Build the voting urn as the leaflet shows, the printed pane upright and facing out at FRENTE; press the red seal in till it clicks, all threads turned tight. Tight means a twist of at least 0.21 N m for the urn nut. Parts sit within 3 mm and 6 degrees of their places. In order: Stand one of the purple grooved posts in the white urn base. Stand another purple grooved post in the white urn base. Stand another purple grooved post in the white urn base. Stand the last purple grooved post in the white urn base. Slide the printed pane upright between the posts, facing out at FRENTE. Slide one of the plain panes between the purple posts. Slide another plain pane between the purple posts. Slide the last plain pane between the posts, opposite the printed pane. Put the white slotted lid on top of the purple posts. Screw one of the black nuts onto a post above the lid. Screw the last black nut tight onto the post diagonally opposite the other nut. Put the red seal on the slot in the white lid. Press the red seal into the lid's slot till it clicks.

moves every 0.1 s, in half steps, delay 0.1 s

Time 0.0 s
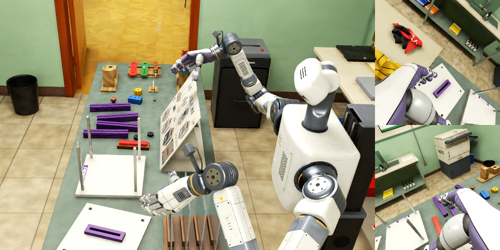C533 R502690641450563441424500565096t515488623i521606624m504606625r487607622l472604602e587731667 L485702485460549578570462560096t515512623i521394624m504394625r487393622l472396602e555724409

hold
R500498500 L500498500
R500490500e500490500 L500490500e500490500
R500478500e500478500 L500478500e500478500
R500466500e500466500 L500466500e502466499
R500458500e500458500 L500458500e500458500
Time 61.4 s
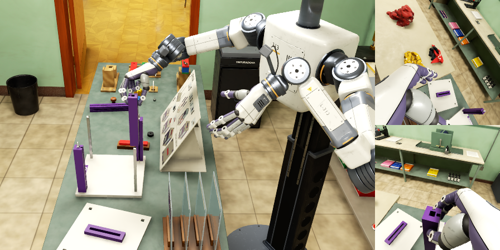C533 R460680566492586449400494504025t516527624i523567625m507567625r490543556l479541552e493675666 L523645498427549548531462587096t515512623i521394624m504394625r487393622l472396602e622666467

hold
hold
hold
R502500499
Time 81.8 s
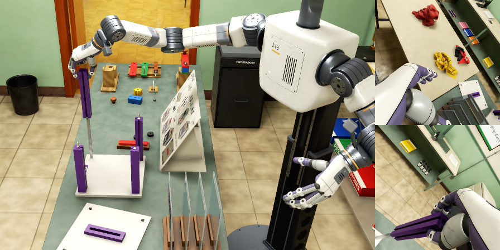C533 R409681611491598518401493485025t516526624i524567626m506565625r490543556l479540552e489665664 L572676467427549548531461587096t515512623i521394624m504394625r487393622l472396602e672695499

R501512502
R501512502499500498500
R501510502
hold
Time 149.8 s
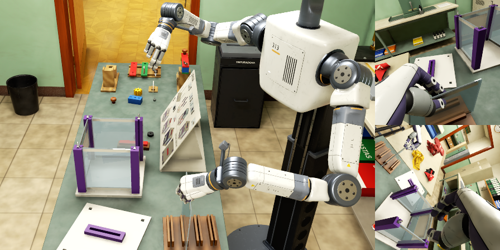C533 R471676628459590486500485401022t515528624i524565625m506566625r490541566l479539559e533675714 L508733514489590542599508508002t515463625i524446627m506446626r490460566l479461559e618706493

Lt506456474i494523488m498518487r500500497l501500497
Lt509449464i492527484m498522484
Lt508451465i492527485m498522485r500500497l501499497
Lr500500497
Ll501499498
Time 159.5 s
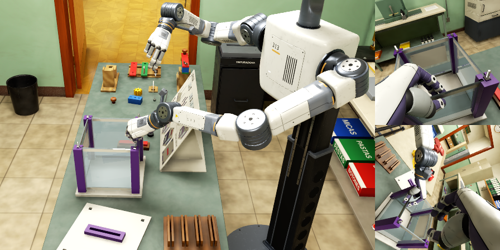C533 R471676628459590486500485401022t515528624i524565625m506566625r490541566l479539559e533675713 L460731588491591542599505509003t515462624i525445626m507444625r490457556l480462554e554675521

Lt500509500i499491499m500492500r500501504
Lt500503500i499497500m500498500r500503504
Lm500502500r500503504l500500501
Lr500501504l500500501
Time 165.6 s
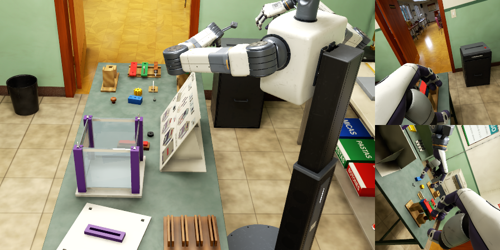C533 R596676747475590535405485472022t515528624i524565625m506566625r490541566l479539559e695675711 L540699732530586541533531411048t515485624i524422625m507422625r490460567l478461559e495666621

L418482403540502517500
L423484402538500520500
L423484402536498522500
L425486399534496523500
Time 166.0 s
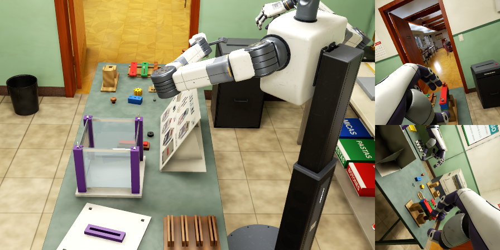C533 R596676747475590535405485472022t515528624i524565625m506566625r490541566l479539559e695675712 L524695715521576562527556422048t515485624i524422625m507422625r490460567l478461559e486675593

L426486396533494524500
L431488397529492526500e533544362
L433490396528490527500e547544365
L436490394527488530500e562546370
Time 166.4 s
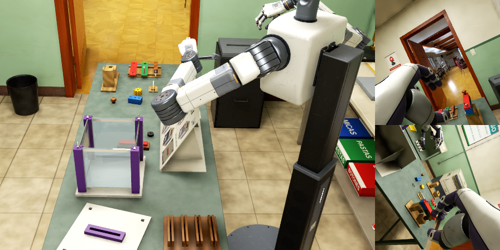C533 R596676747475590535405485472022t515528624i524565625m506566625r490541566l479539559e695675712 L511691697508565576520573435048t515485624i524422625m507422625r490460567l478461559e489685566

L438492392524488529500e581554376
L441492390521486532500e599556388
L443496389518486534500
L447500389516484535500
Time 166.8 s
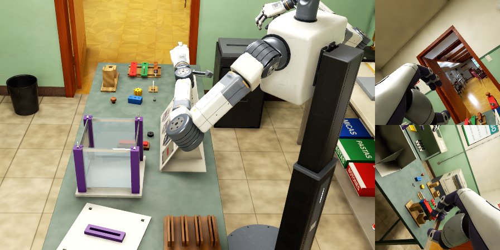C533 R596676747475590535405485472022t515528624i524565625m506566625r490541566l479539559e695675711 L498688674488550586506587450048t515485624i524422625m507422625r490460567l478461559e503694542

L448502386513484537500
L450504382510482537500
L454506381507482539500
L459510381503482541500e631536477
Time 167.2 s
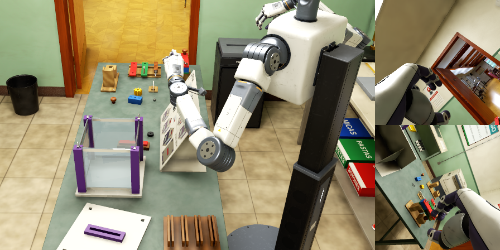C533 R596676747475590535405485472022t515528624i524565625m506566625r490541566l479539559e695675711 L489688655471539587490589456048t515485624i524422625m507422625r490460567l478461559e528704528

L461512380502482542500
L464514377498484544500
L467516378497486545500
L468520377492486549500
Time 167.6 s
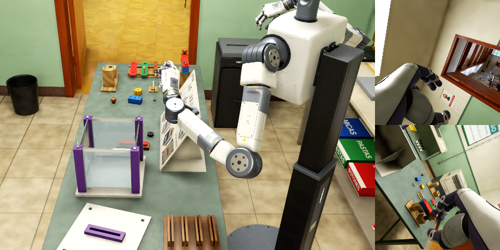C533 R596676747475590535405485472022t515528624i524565625m506566625r490541566l479539559e695675711 L482689632452527583470584455048t515485624i524422625m507422625r490460567l478461559e551709524

L471524377490488550500
L474528375487488552500
L477532376483490554500
L479536379480492557500
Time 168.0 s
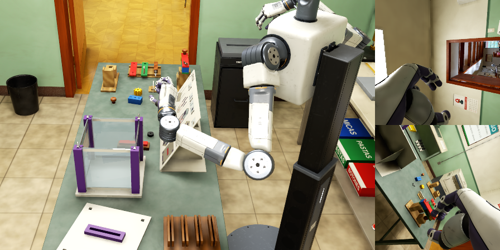C533 R596676747475590535405485472022t515528624i524565625m506566625r490541566l479539559e695675712 L476693606438513577445563445048t515485624i524422625m507422625r490460567l478461559e563709522

L478538380478496558500
L478542385476500557500
L480542391473502557500
L481544400473504557500
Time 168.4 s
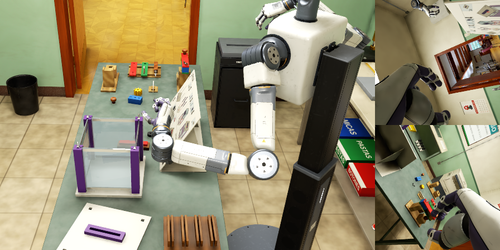C533 R596676747475590535405485472022t515528624i524565625m506566625r490541566l479539559e695675712 L473699584435500576427529437048t515485624i524422625m507422625r490460567l478461559e565707520

L482544401470506556500
L482544408469508554500
L481544414466512554500
L482546418465514552500
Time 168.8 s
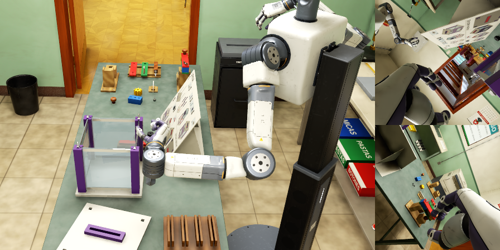C533 R596676747475590535405485472022t515528624i524565625m506566625r490541566l479539559e695675712 L470706568439493579421492439048t515485624i524422625m507422625r490460567l478461559e560703516

L479546422464516551500
L481546428463518546500
L479544432461520546500e463454467
L479544437460522544500e465450466
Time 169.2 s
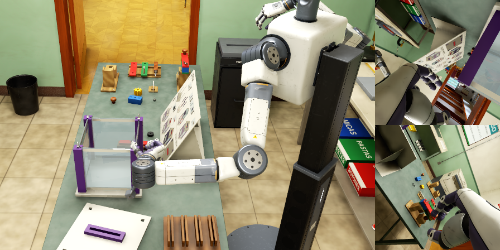C533 R596676747475590536405485472022t515528624i524565625m506566625r490541566l479539559e695675712 L467716551453495588426449457048t515485624i524422625m507422625r490460567l478461559e552698512

L479542440458524542500
L478542442457524541500
L476542446456526539500
L476544449454528536500
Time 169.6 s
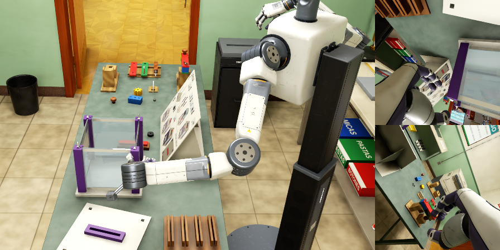C533 R596676747475590536405485472022t515528624i524565625m506566625r490541566l479539559e695675712 L463725540467509594440421486048t515485624i524422625m507422625r490460567l478461559e545690506

L476542453453528534500
L474540457453528531500
L473540460452530529500
L472540461450530526500
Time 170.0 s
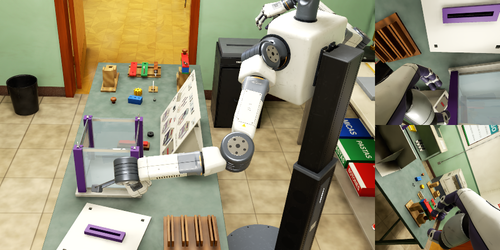C533 R596676747475590536405485472022t515528624i524565625m506566625r490541566l479539559e695675712 L459734531481532593460411522048t515485624i524422625m507422625r490460567l478461559e540683504

L471542464448530523500
L471542467446530519500
L470542470445528518500
L469542472445528515500
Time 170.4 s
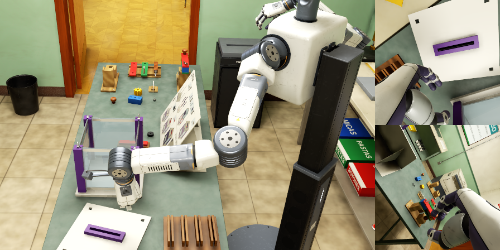C533 R596676747475590536405485472022t515528624i524565625m506566625r490541566l479539559e695675712 L454743523493560580481421558048t515485624i524422625m507422625r490460567l478461559e535678502

L468544473444528513500
L466544477442526510500e456476510
L467544479442526510500e452480515
L466544482442524507500e447482521
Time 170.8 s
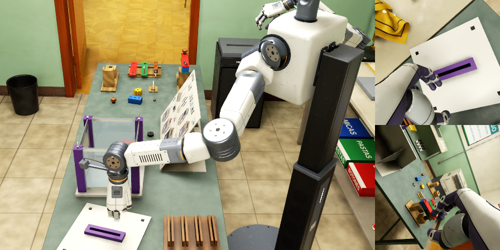C533 R596676747475590536405485472022t515528624i524565625m506566625r490541566l479539559e695674712 L448753517500585552500448585048t515485624i524422625m507422625r490460567l478461559e528672503

L468546481442524507500e444490528
L469544479444524506500e450506533
L473540482450522507500
L479532487460516505500
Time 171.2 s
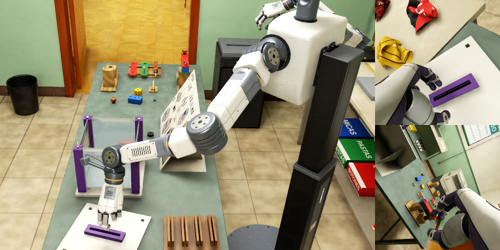C533 R596676747475590536405485472022t515528624i524565625m506566625r490541566l479539559e695675712 L442762512502599517517483597048t515485624i524422625m507422625r490460567l478461559e518671508

L487524492472512504500
L492512496
L499504498494502502500
hold
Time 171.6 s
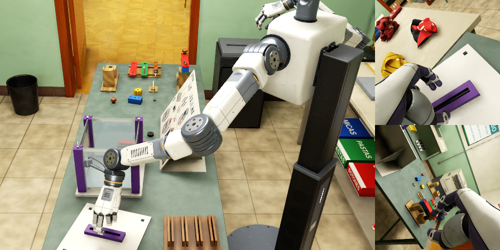C533 R596676747475590536405485472022t515528624i524565625m506566625r490541566l479539559e695675712 L439766509500600501524499597048t515485624i524422625m507422625r490460567l478461559e515675513

hold
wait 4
L501502502
hold
hold
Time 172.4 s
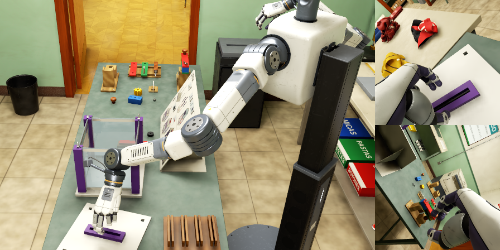C533 R596676747475590536405485472022t515528624i524565625m506566625r490541566l479539559e695675712 L439766509499600500524500597048t515485624i524422625m507422625r490460567l478461559e515676513

hold
L498512501
L498526501
L498540501
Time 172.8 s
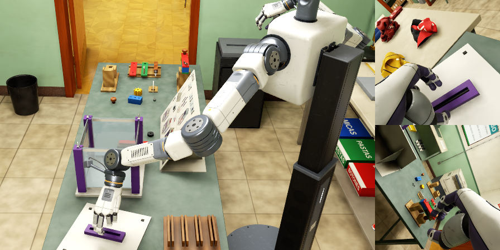C533 R596676747475590536405485472022t515528624i524565625m506566625r490541566l479539559e695675712 L439767510500600500524500597048t515485624i524422625m507422625r490460567l478461559e515676513

L500544500
L501540502
L501530502
L500516500
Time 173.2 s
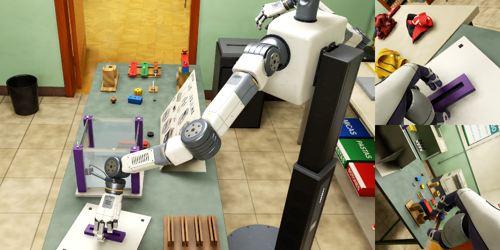C533 R596676747475590536405485472022t515528624i524565625m506566625r490541566l479539559e695675712 L439775510500600500524500597048t515485624i524422625m507422625r490460567l478461559e515683517

hold
Lt500500501
hold
Lm499500501
Lt500495500i500505500m500504500
hold
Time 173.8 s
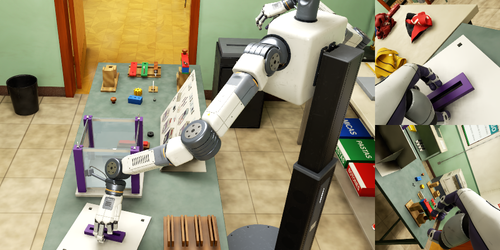C533 R596676747475590536405485472022t515528624i524565625m506566625r490541566l479539559e695675712 L439776510499600500524500597048t515485624i524422625m507422625r490460567l478461559e515684518

Lt500495500m500505500
Lt500495500i500505500m500504500
Lt500495500m500504500
Lt500495500i500499500m500499500
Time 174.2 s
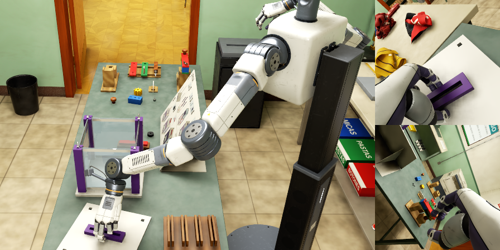C533 R596676747475590535405485472022t515528624i524565625m506566625r490541566l479539559e695675712 L439776510499600500524500597041t515482625i524427625m507426625r490460567l478461559e515684518

L500504500t500495500m500499500
Lt500494500
L500504500499500498500t500494499
Lt500493499
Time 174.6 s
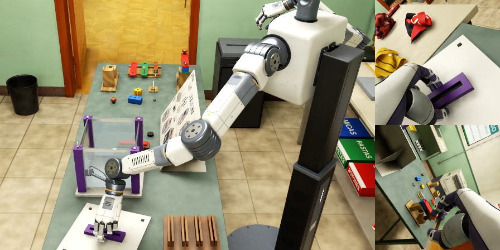C533 R596676747475590536405485472022t515528624i524565625m506566625r490541566l479539559e695675712 L439776510499600500524500597039t515480625i524426625m507426625r490460567l478461559e515684518

hold
Lt500496500
Lt501491498i499505499m500505499r500500499
Lt503471490i498516497m499515496r500500497l501499498
Lt506455477i497525493m499524491
Lt507452473i498526492m499525489r500500497l501499497
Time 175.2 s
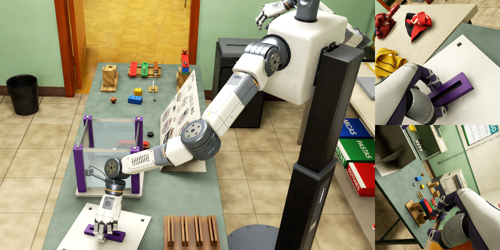C533 R596676747475590536405485472022t515528624i524565625m506566625r490541566l479539559e695675712 L439776510500600500524500597031t515473624i523428625m506428625r490460565l479461558e515684518

Lt507451472i498527491m499526489r500500497
Lr500500497l500500498
Lr500500497l500500498
Lr500500497l500500498
hold
